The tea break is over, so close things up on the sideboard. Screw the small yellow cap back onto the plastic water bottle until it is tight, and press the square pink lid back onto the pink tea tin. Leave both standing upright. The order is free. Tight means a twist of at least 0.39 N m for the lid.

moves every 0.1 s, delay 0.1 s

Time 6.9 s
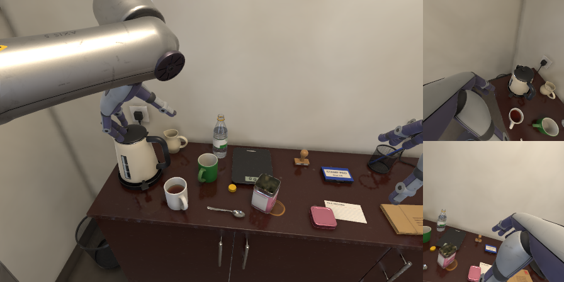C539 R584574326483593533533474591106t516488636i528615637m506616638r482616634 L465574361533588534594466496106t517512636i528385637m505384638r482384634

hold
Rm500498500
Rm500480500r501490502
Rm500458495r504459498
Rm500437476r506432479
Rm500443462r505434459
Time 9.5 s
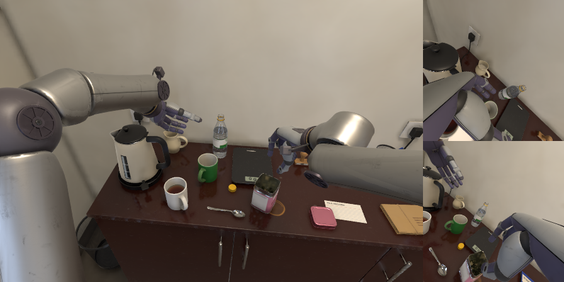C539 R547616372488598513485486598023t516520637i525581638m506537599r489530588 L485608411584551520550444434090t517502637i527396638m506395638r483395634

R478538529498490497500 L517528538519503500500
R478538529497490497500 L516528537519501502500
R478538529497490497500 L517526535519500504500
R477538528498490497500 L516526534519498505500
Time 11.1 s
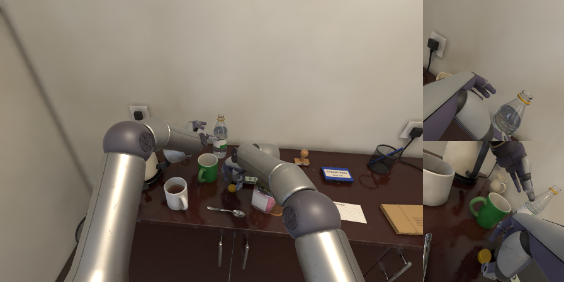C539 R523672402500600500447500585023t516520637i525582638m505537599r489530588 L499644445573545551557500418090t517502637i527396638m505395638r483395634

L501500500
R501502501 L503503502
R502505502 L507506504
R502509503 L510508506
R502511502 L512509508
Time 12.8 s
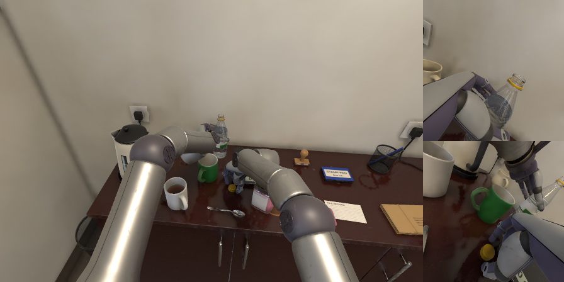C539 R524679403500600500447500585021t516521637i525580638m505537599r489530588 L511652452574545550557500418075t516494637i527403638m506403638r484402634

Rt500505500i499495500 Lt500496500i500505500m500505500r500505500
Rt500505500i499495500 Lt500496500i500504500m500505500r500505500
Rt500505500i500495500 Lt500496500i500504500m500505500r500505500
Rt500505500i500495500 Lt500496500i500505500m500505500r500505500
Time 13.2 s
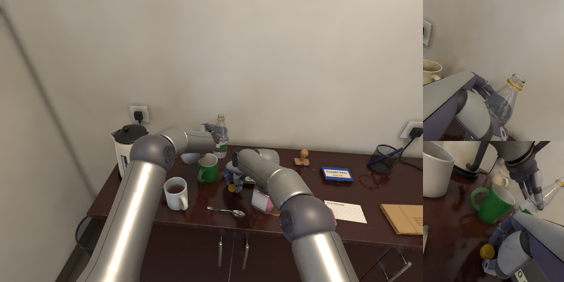C539 R524679403500600500447500585011t517527637i524573638m506537599r489530588 L511652452573545550557500418064t517489637i526408638m505409638r485409634

Rt500502499i500498499 Lt500496500i500505500m500500499r500505500
Rt501512497i499489497m500499497r500500498 Lt500501500i500505500r500505500
Rt502522493i498479492m500498495r500498495 L500500500t500495500i500503500m500503500
Rt503529490i498472488m500498495 Lt501483498i499508499m500507499
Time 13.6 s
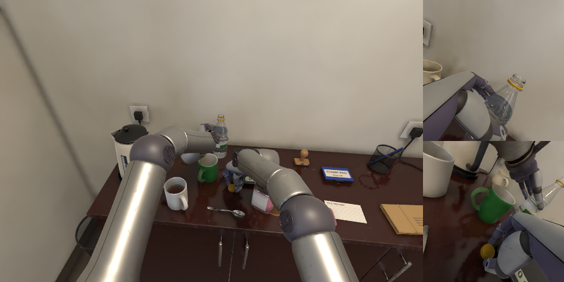C539 R524679403500600500447500585008t516529637i524571638m506536597r489530587 L511652452573545550557500418061t516488637i526412638m506410637r485415634

Rm500498495r500499495 Lt502472496i499514498m500509499r500504499
Rt505520494i498479492m500498495r500499495 Lt502471494i499516497m500509498r500505499
Rt506512497i499487496m500498495r500499495 Lt502470494i499518497m500512498
Rt506511498i499488497m500498495r500499495
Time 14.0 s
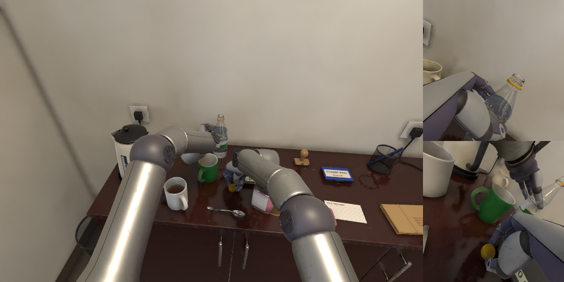C539 R524679403500600500447500585005t513531636i524570638m506533590r489528580 L511652452574545550557500418054t517483637i526414638m506413637r485416634

Rm500499495r500499495 Lr500505499
Ri499487496m500499495r500499495
R500498500t503513497m500499495r500500495 L500498500
R500490500 L500490500
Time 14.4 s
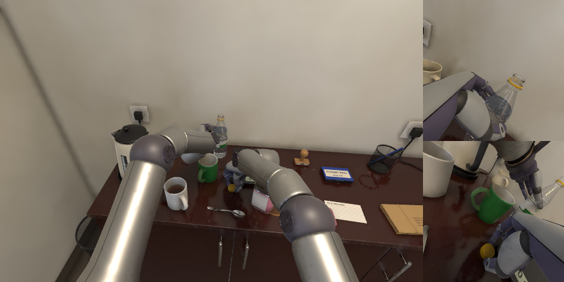C539 R524679403500600500447500585005t516530637i524571638m506532584r489527574 L511652452574545550557500418051t517483637i525416638m506415638r485418633

R500479499m500500496r500501497 L502480499
R503468496 L510474494501504500500
R508461493 L520476487500509500500
R512457490 L529484482500512500500
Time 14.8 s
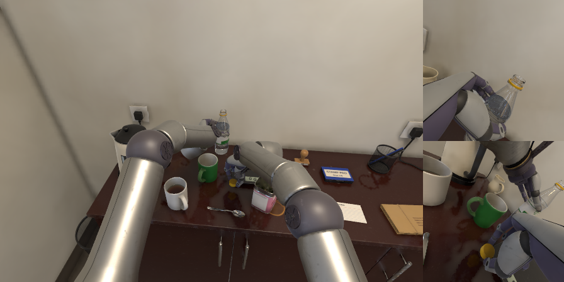C539 R525668402500600500447500585005t516530637i524571638m506531579r489528570 L514644450576545547553500415051t516483637i525416638m505415638r485418633

R515455488 L535492478500515500500
R517455486 L539499476500517500500
R519456484 L539498476500517500500
R520456484 L540499476500517500500
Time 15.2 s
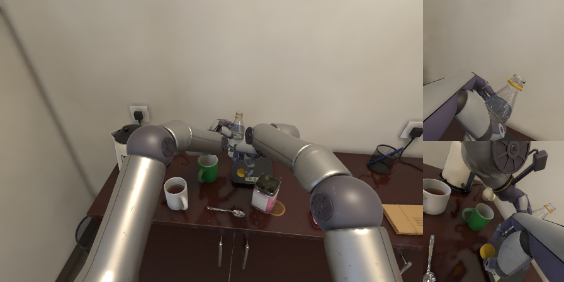C539 R532649397500600500447500585005t516530637i524571638m505531579r489528570 L529642440584546529533500406051t516483637i525416638m505415638r485418633

R520456484 L539499476500517499500
R520456483t503515496i499486495 L538500474500517499500
R521458483t503513497i499487496 L536499472500517500500
R523460482500499500500t503515496i499486495 L532499469500517500500
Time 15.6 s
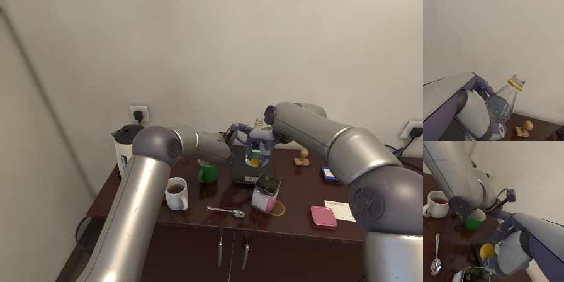C539 R541630390500600500447499585005t516530637i524571638m505531579r489528570 L547642428589546507508500400051t516483637i525416638m506415638r485418633

R526464480t503513497i499488496m500501499 L528499466500516499500
R530469476 L526499463500517499500
R533477474 L524499463500517500500
R536485474i499487496 L523499462500517500500
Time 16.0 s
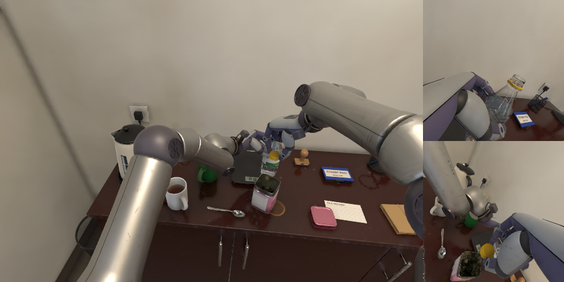C539 R551616382500600501447499585005t516530637i524571638m506532578r489528570 L558642414588546488486499401051t516483637i525416638m506415638r485418633

R539493476 L524499461500517499500
R539502486 L524501461500517499500
R537508498 L523503463500517500500
R528514517 L519511470500515500500
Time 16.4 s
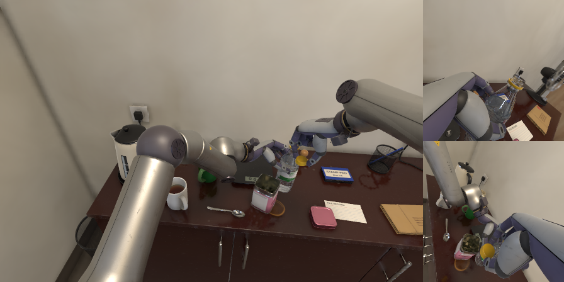C539 R569613373500600501447499585005t516530637i524571638m505532579r489528570 L570642394581545463459500409051t516483637i525416638m506415638r485418633

R519517531 L515519476500513499500
R510518535t503514496i499486495 L508523487500507499500
R506513531t503517495i499483494 L503521495
R503510524t503520494i498480493 L500517499t504472494m500510497r500503500
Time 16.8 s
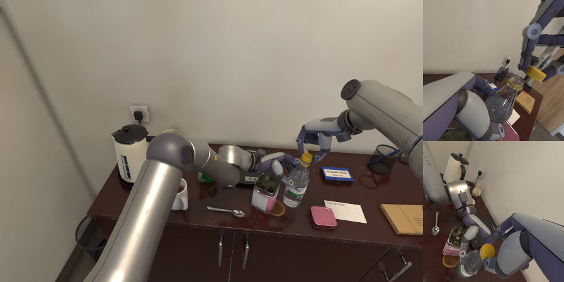C539 R577620385499600500446500584005t516530637i524571638m506532579r489528570 L575650385575545452446500416051t516483637i525416638m506415638r485418633

R502507516t502513497i499488496 L500511501500500500500
R501503508 L500509500
Rt503513497
R500500501i499487496
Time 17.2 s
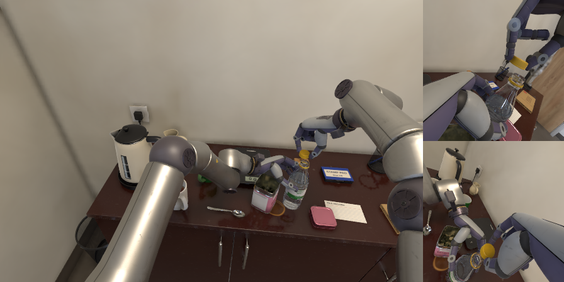C539 R578623390500600500447500584005t516530636i524571638m506532579r489528570 L575652385576545452446501416051t519483637i525416638m505415637r486419633

hold
Lt499472494i499515497m500509498r500503500
hold
R501501498
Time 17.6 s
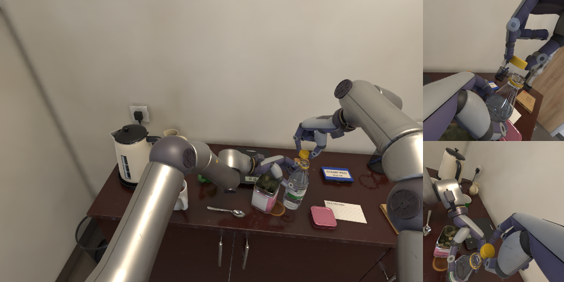C539 R578623391500600500447500585005t516530636i524571638m506532579r489528570 L575652385576545452446502416051t519483637i525416638m505415637r486419634

R501503495
R501504493
R501504493
R502505494 Lt498472494i499515498r500504499
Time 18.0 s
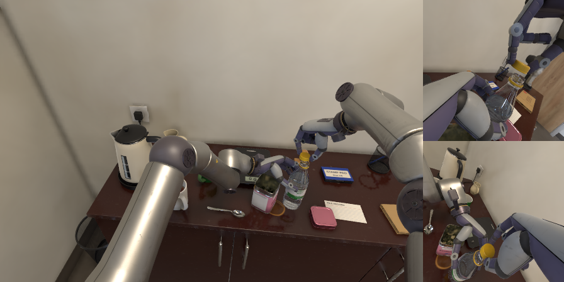C539 R578624388500600500447500585005t516530636i524571638m505532579r489528570 L575652385576545452446502416051t519483637i525416638m505415637r486419634

R501508495
R501508498
R500507500
R500507500 Lt497472494i500515497r500503500
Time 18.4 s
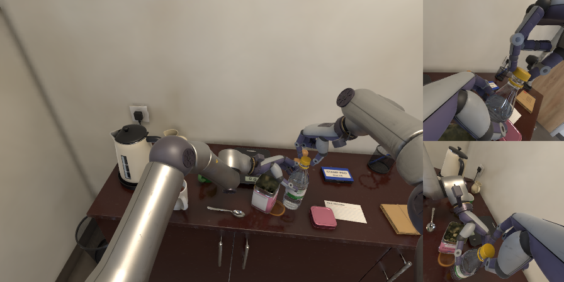C539 R578627387500600500447500585005t516530636i524571638m506532579r489528570 L575652385576545452446502416051t519483637i525416638m506415637r486419634

R500505500
hold
Rt504514497i499486496
Rt504517495i499483494
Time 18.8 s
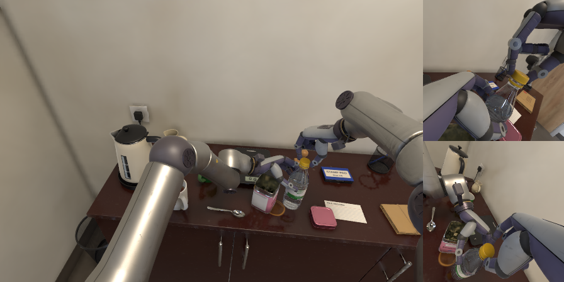C539 R578628387500600500447500585005t516530636i524571638m505532579r489528570 L576652385576545452446501416051t518483637i525416638m506415637r486419634

Rt504520495i498480493
R500502501500502500500t504524493i498476491 Lt496472494i500514498r500504499
R500502500499515500500t504526491i498474489
R501502499499527500500t505528490i498473488
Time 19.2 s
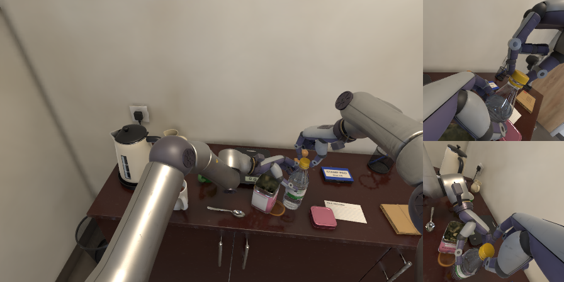C539 R578628387500600500450500587004t516531636i524570638m505532579r489528570 L576652385576545452446501416051t518483637i525416638m506415637r486419634

R501502499500530500500 Li500515498
R501502499500529499500t507527491 Lt496473494i500515497
R501502499500528499500
R500502500500528500500
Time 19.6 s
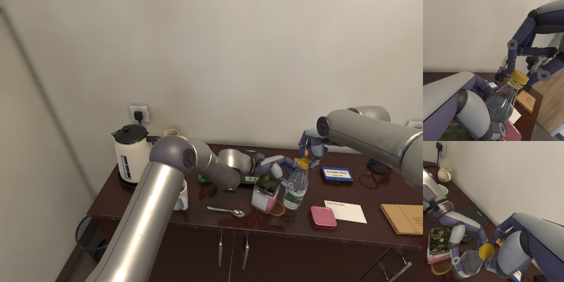C539 R579628386500600499491501600003t515531636i524569637m506532579r489528570 L576652385576545452446501416051t518483637i525416638m506415637r486419634

R499502500501529500500
R499501500501529499500 Lt495473494i500515498
R500501500500530500500 Li500515498
R500502500500538500500 Li500514498
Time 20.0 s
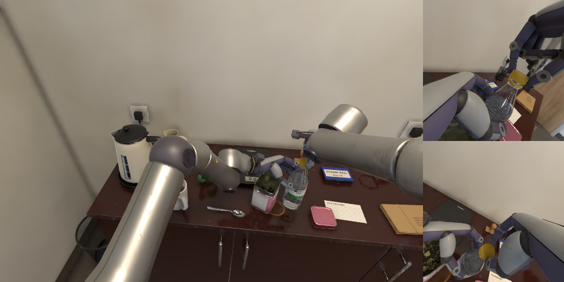C539 R578628386500600500533500595003t514531636i524569637m506532579r489528570 L575652385576545452446501416051t518483637i525416638m506415637r486419634

R500502500500546500500 Li500515497
R499502500500550499500 Li500515497
R499502500500548499500t510528490i498474489 Li500515497m500510497
R498502500500541499500 Li500516497
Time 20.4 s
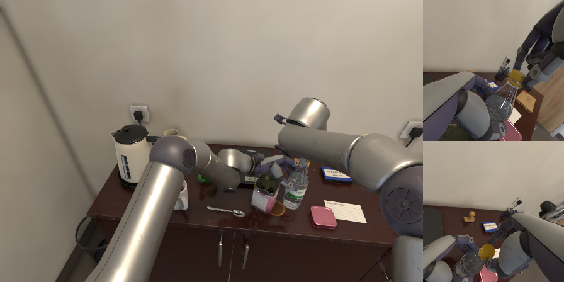C539 R578628385499600500584500554003t513531636i524569637m505532579r489528570 L575652386576545452446501416051t518482636i526415638m505415638r485419634

R499502500499533500500 Lt494474494i500516497
R499502500499519500500 Li500516497
Li500516497
Li500516497
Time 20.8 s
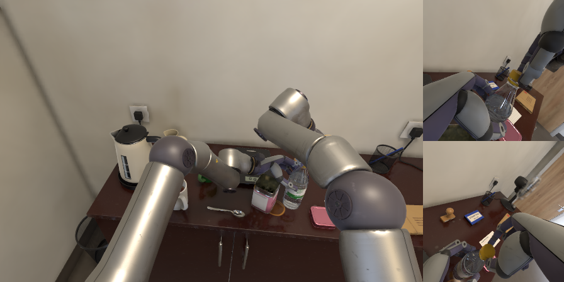C539 R578628385499600500598501518003t513531636i524569637m505532579r489528570 L575652386576545452446501416050t518482636i526415638m505415637r485418634

Li500516497
R500500500 Li500516497
Rt512528490 Li500516497
Li500516497
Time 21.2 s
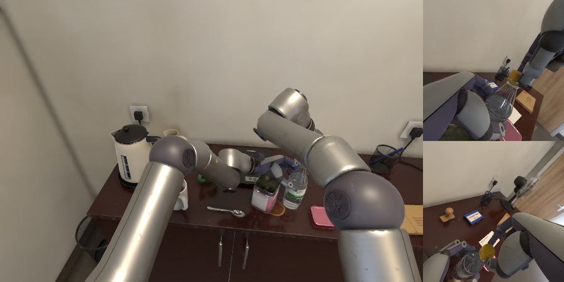C539 R578628385500600500598500518003t513531636i524569637m506532579r489528570 L575652386576545452446501416050t518482636i526415638m506415637r485418634

Lt494474494i500516497
Rt509524492i498477491 Li500516497
Rt503510498i499490497 Li500516497
Rt499500500i500501500 Lt493474494i500516497
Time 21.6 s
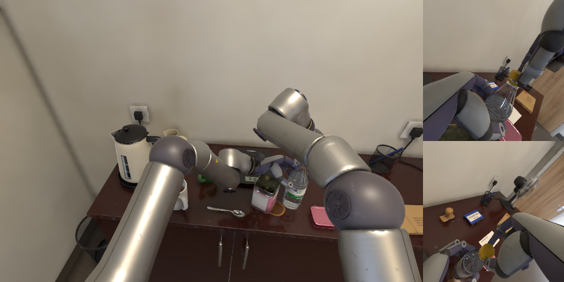C539 R578628385500600500598500518004t515530636i524569637m506532579r489528570 L575652386576545452446501416050t518482636i526415638m505415637r485418634

Rt499499500i500501500 Li500516497
Rt500499500i500502500 Li500515497
Rt501499500i500502500 Li500515497
Rt502496500i500504500m500500501r500500501 Li500515498
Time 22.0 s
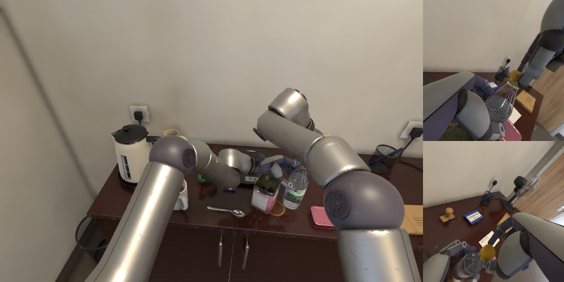C539 R578628385500600500598500518008t513527637i524572638m506532579r489528570 L575652385576545452446501416050t517482636i526415638m505415637r485419634

Rt503490499i501510500m500501509r500501509 Li500515498
Rt504487499i501512500m500502510r500501512 Li500515498
Rt502492500m500503510r500501512 Li500514498
Rt501498501m500503510r500502509 Li500514498
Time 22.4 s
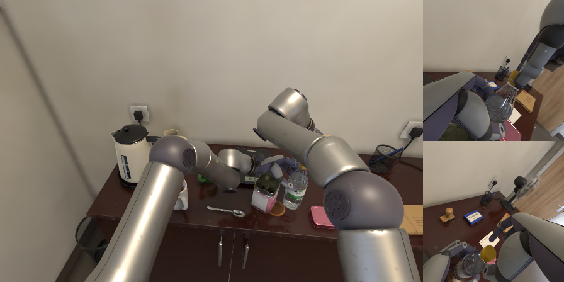C539 R578628385500600500598500518026t516516636i525583638m505534587r489529580 L575652385575545452446501416051t517482636i525416638m506415637r485419634

Rm500502508 Li500514498
Ri500501500m500501506r500501503 Li500514498
Li500514497
Rm500500502 Li500514497r500504499
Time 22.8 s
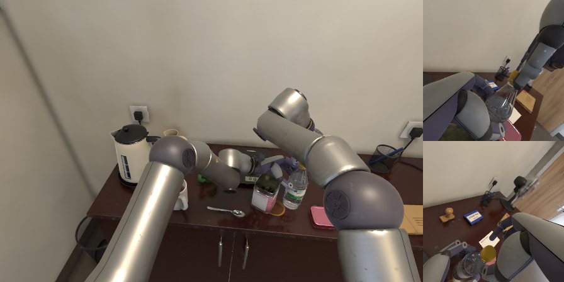C539 R578628385500600500598500518028t517516637i526585638m506536597r489530587 L575652385576545452446501416051t517482636i525416638m506415637r485419634

Li500514498
Li501514498
R500500501500499500500 Li501514498r500503500
R501501502500489500500 Li501514498r500503500
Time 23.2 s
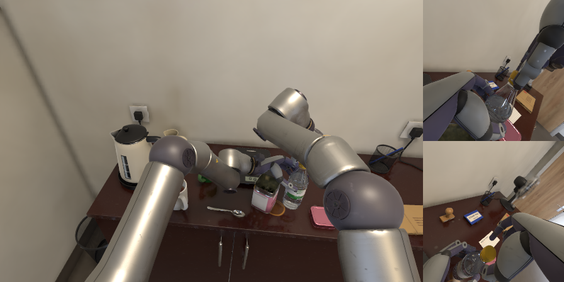C539 R578628385500600500598500518028t517516637i526586638m505536598r489530587 L575652385575545452446501416051t517482636i525416638m506415637r485419633

R501501502500475499500 Li501514498r500504500
R500501501500463500500 Li501514498r500504499
R499501501500455500500 Li501514498r500504499
R500500501501451500500 Li501514498r500504499
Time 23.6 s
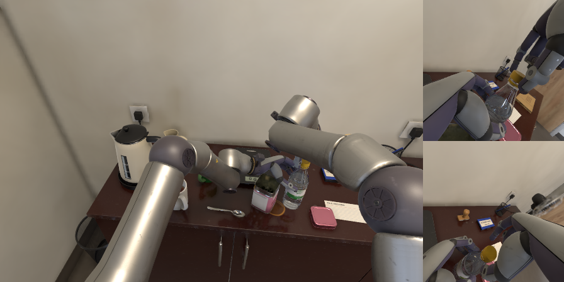C539 R578629386501600499583500556028t517516637i526586638m506536598r489530587 L576652385575545452446501416051t517482636i525416638m505415637r485419634

R499500500501451501500 Li501514498r500504499
R499500500500458501500 Li501514498r500504499
R500499501500466501500 Li501514498r500504500
R500500501500471501500 Li501514498r500503500
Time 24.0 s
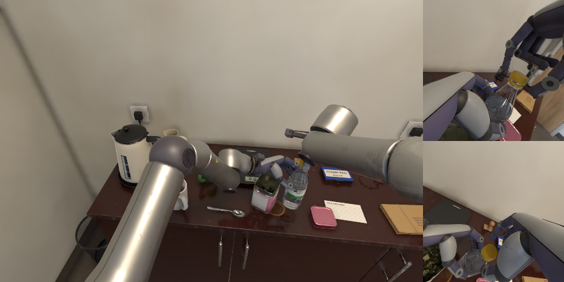C539 R577629386501600499530500595028t517516637i526586638m506536598r489530587 L575652385575545452446501416051t517482636i525416638m505415637r485419634

R500500500500472500500 Li501514497r500504500
R500500500500473500500 Li501514497r500504499
R500500500500472500500 Li501514498r500504499
R499501500500472500500 Li501514498r500504499
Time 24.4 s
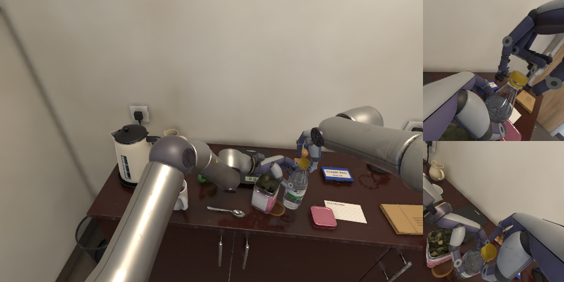C539 R577629386500600500490500599028t517516637i526586638m506536598r489530587 L575652385575545452446501416051t517482636i525416638m506415637r485419634

R498501500500472500500 Li501514498r500504499
R498500500500471500500 Li501514498r499504499
R499500500500478501500 Li501514498r499504499
Li501514498r499503500
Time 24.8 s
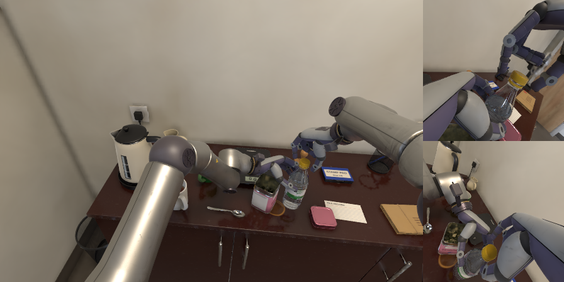C539 R577628386500600501450500587028t517516637i526586638m505536598r489530587 L576652385575545452446501416051t517482636i525416638m505415637r485419633

Li501514498r499503500
Li501514498r499504500
Li501514497r499504499
R500500500 Li501514497r499504499
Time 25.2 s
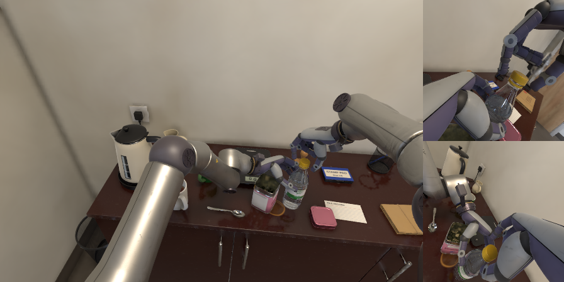C539 R577629386500600500447500585028t517516637i526586638m505536598r489530587 L575652385575545452446501416051t516482636i525416638m505415637r485418634

R500500501 Li501514498r499504499
R501502503 Li501514498r499504500
R501503504 Li501514498r499504500
Li501514498r499504499
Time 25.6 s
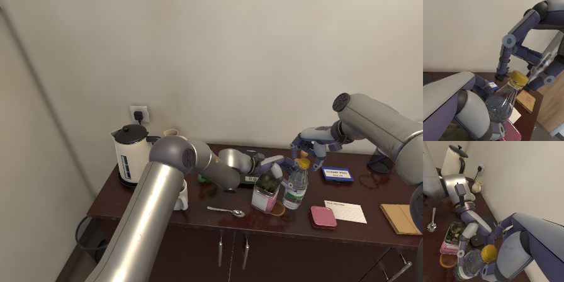C539 R577629386500600500447500585028t517516637i526586638m505536598r489530587 L576652385575545452446501416051t516482636i525416638m505415637r485418634

Li501514498r499504499
Rt500501500 Li501514498r499504499
Rt500505500i500496501 Li501514498r499504499
Li501514498r499504499
Rt500505500i500495500 Li501514498r499504500
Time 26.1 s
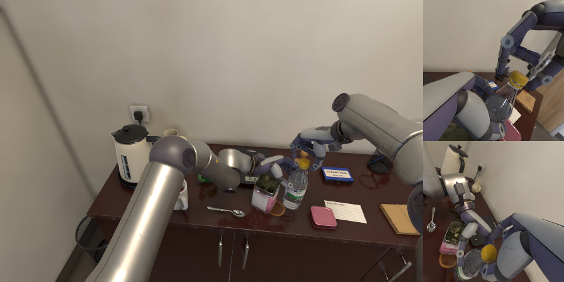C539 R577629387500600500447500585026t517517637i526585638m505536598r489530587 L575652385575545452446501416051t516482636i525416638m506415637r485418634

Rt500505500i500494500 Li501514498r499503500
Rt500504500i500494500 Li501514498r499504500
Rt500505500i500495500 Li501514498r499504499
Rt499505500i499494500 Li501514498r499504499
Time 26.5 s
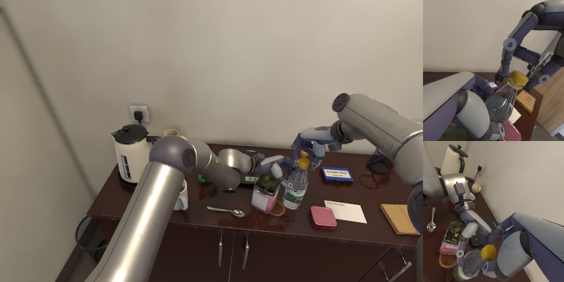C539 R577629387500600500447500585017t517524637i525577638m506536598r489530587 L575652385575545452446501416051t516482636i525416638m506415637r485418634

Rt499500500i499494500 Li501514497r499504499
Ri500494500 Li501514497r499504499
Ri499494500 Li501514498r499504499
Rt500504499i500497499 Li501514498r499504500
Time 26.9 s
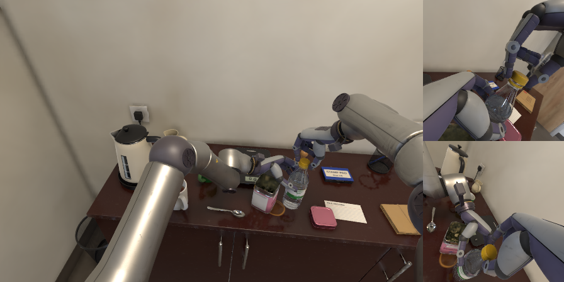C539 R577629387500600500447500585012t516524637i524570638m506536598r489530587 L575652385575545452446501416051t516482636i525416638m505415637r485418634

R501501500t501515497i499487496m500499497r500500498 Li501514498r499503500
Rt502523494i498480492m500498495r500499495 Li501514498r499504500
Rt502524494i498478491m500498495 Li501514498r499504499
R501500500500510500500t502515497i499485495m500498495r500499495 Li501514498r499504499
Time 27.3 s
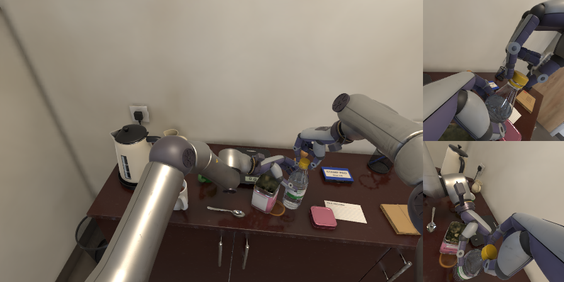C539 R577629387500600500447500585009t516526637i524568638m505535597r489530586 L575652385575545452446501416051t516482636i526416638m506415637r485418634

R502501500499525499500m500498495r500499495 Li501514498r499504499
R502501500499531499500m500498495r500499495 L499508499i501514498r499504499
R501501500500529500500t504517496i499482493m500499495r500499495 Li501515497r499504499
R501501499501527500500t504520495i499479492m500499495r500499495 Li501515497r499504499
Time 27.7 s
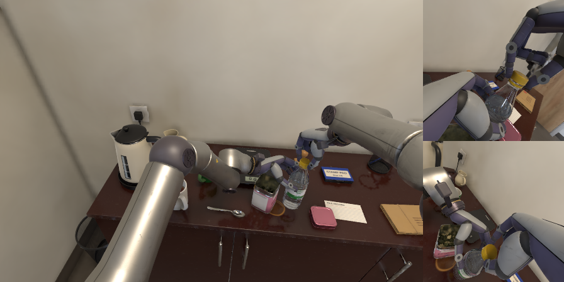C539 R577629386500600499474501597007t515527637i524568638m506532589r489528579 L576652385575545452446501416051t516482636i526415638m506415637r485418634

R501501499501527500500t504525493i498476490m500499495r500499495 Li501514498r499504500
R501500500500528500500t504528491i498473487m500499495r500500495 Li501514498r499503500
R501500500500529500500t505531490i498470486m500500496 Li501514498r499504500
R501500500501530499500t506532489i498469484m500500497 Li501514498r499504499
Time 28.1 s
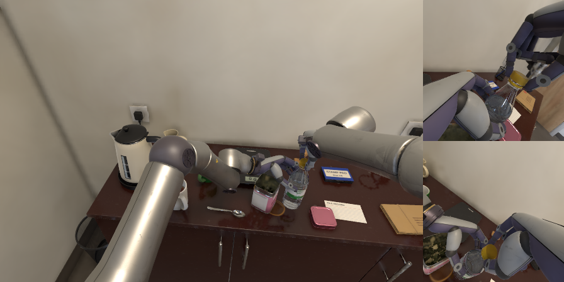C539 R577629386499600500514500599005t515528637i524568638m506531583r489527572 L575652385575545452446501416051t516482636i526415638m506415637r485418634

R501500499500535500500m500501497 Li501514498r499504499
R501501499500543500500t507529491i498472487 Li501514498r499504499
R501500499500549500500t506521494i498480492m500500498r500500499 Li501514498r499504499
R501500498500550500500m500500499 Li501514498r499504499
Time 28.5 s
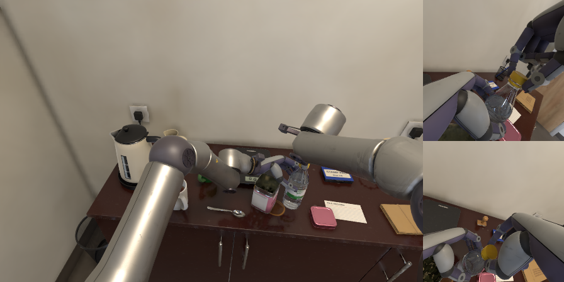C539 R577630386499600500555500583005t514528637i524567638m505532579r489528571 L575652385575545452446501416051t516482636i526415638m505415637r485418634

R500501498500544500500t506525493i498477490 Li501514497r499504499
R500501498499533500500t506529491i498474488 Li501514497r499504500
R500500499499520500500t507531489i498471486 Li501514498r499503500
R500500500499509499500t506525493i498478491 Li501514498r499504500
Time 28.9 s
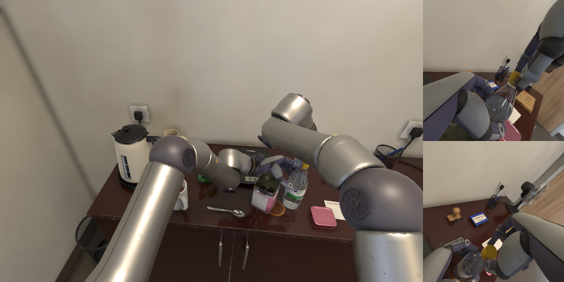C539 R578630385499600501597500525006t515527637i524567638m505532578r489528570 L576652385575545452446501416051t516482636i526415638m506415637r485418633

Rt506517496i499485494 Li501514498r499504499
Rt505515497i499486495 Li501514498r499504499
Li501514498r499504499
Rt502508499i500493498 Li501514498r499504499
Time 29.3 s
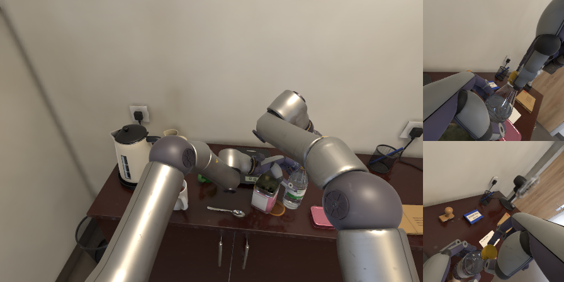C539 R578630385500600500599500517007t516527637i524568638m505532578r489528570 L575652385575545452446501416051t516482636i526415638m505415637r485418634

Rt499501500i500499500 Li501514498r499504499
Rt499500500i500501500 Lt495474494i501514498r499504500
Rt500499500i500502500 Li501514498r499503500
Rt500499499 Li501514498r499504500
Rt500498500i500502500 Li501514498r499504499
